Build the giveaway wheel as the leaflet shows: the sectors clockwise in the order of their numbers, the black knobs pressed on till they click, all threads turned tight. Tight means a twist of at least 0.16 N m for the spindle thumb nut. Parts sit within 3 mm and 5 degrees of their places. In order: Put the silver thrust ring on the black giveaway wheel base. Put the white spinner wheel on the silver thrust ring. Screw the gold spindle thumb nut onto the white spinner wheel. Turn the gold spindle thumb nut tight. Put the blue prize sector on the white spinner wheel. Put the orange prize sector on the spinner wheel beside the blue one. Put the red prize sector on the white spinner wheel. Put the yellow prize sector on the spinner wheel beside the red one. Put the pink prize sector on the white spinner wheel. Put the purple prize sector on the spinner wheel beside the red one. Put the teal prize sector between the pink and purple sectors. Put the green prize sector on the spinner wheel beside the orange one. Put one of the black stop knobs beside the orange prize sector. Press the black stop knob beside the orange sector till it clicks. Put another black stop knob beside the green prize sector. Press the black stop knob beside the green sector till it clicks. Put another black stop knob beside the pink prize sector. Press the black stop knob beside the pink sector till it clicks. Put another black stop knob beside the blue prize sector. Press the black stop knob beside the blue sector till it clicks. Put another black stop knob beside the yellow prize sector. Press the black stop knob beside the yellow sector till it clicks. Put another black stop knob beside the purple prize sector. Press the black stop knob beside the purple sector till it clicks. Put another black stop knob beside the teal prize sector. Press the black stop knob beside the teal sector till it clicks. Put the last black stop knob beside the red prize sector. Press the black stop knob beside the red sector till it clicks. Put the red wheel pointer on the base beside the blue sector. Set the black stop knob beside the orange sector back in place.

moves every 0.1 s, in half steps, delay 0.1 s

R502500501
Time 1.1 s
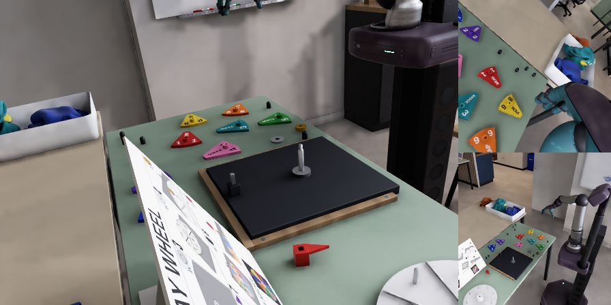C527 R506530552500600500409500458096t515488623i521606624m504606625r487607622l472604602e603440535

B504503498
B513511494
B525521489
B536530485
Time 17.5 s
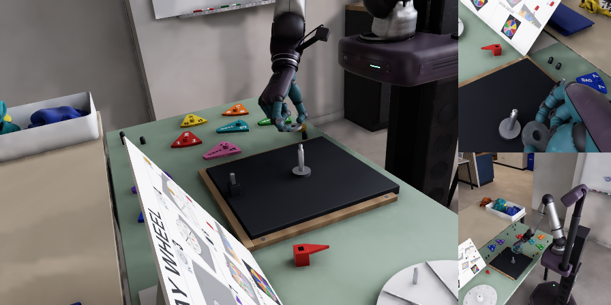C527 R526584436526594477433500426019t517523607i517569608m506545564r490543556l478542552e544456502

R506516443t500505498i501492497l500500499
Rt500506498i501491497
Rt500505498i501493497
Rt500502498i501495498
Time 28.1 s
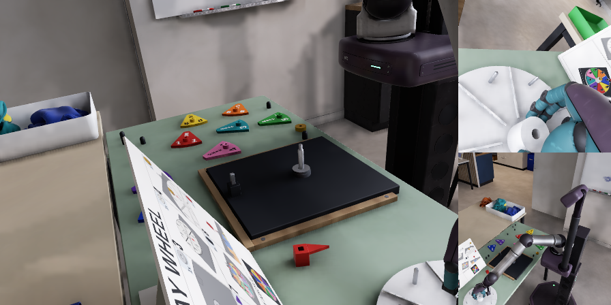C527 R566602329500600500450500414034t516522624i524571625m507571625r490540563l479539557e584493423

Rl501501498
Rt502526493i498486497m500487496r500501497l500500498
R501494504t502527492m500486496l500500498
Rr500501497l500500498
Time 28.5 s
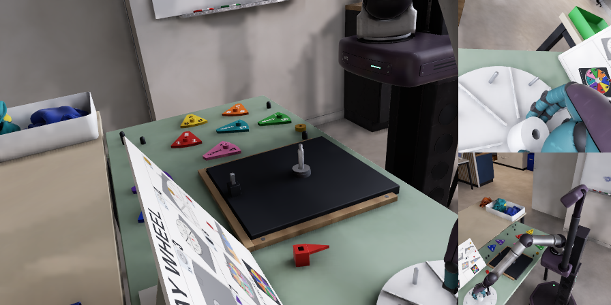C527 R566601329500600500450500413034t515522624i524571625m506571625r490540559l479540554e584493423

Rl500501498
hold
Rt502528492r500501499l500501499
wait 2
R501464502r500501499l500501499
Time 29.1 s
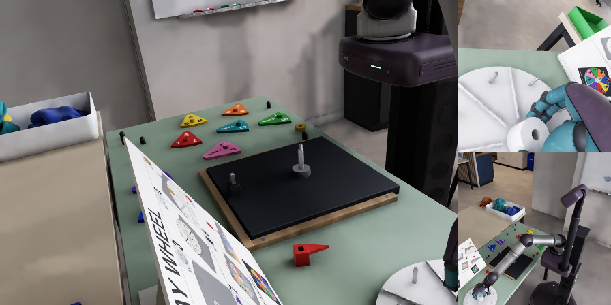C527 R566601329500600500450500414034t515521624i524571625m506571625r490542557l478541551e585492423

R500430506e490460520
R493396523e487428538
R484386548500502500500e487410552
R471400581501504498500e490402564
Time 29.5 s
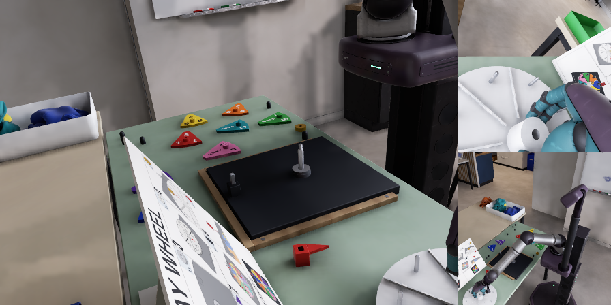C527 R565591331500600500450500414034t515522624i524571625m506571625r490542556l478542551e583483428

R463422608
R455446629500506500500
R451460638500506500500
R449468642502508501500e511428572
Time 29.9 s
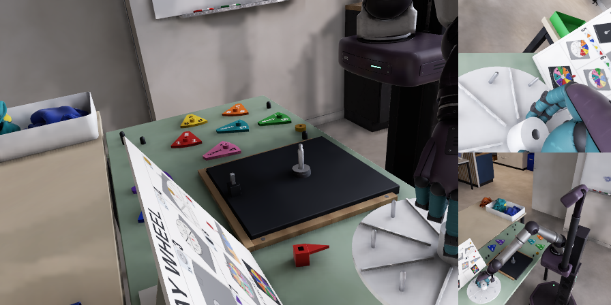C527 R559579347500600499448499415034t515522624i524571625m506571625r490542556l478542551e583467440

R449474643e511436570
R449476643502506501500e512442566
R449478643500506500500e511448565
R449480642500508500500
